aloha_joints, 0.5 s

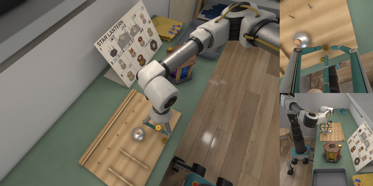R joints 72 50 -89 115 -108 83 32, 395 -143 43, 0 0 -100, -82 -57 0, 36, tips 0 -24 200, 21 13 200, -21 12 199. Torso joints 371. Base. Camera 312 67 706, 33 -41 -85, -86 -51 -8
[1.255, 0.870, -1.551, 2.014, -1.880, 1.452, 0.561, 0.21, 0.000, -0.024, 0.200, 0.021, 0.013, 0.200, -0.021, 0.012, 0.199, 0.371, 0.000, 0.000, 0.000]

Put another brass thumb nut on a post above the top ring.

[1.224, 0.852, -1.565, 1.975, -1.913, 1.420, 0.548, 0.21, 0.000, -0.024, 0.200, 0.021, 0.012, 0.200, -0.020, 0.011, 0.199, 0.371, 0.000, 0.000, 0.000]
